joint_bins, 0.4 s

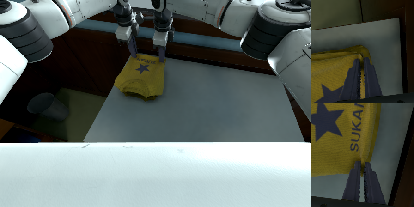R joints 93 0 -100 45 91 -80 -30, 627 -37 860, 16 -4 -99, 96 -24 16, 8. L joints 91 8 -97 41 93 -77 -71, 664 107 860, 16 -4 -99, 96 -24 17, 8. Torso joints 303. Base. Head 0 60. Camera 136 0 1255, 50 0 -87, 0 -100 0

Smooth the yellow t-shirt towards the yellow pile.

125 128 127 128 124 133 129 15 125 127 129 124 127 133 126 16 128 128 128 128 128 128
